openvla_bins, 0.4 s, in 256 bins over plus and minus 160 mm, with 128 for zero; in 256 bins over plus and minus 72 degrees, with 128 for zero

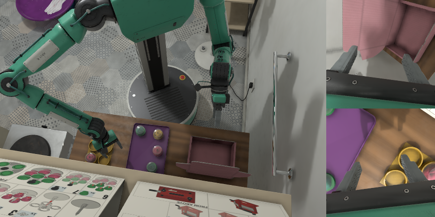R -253 214 1327, 24 62 75, -84 52 -16, 76. L 226 47 1119, -1 94 34, 10 -34 94, 86. Base. Camera 1380, -6 -38 -92

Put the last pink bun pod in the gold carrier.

201 117 128 128 129 132 177 128 128 128 128 128 128 199 128 128 128
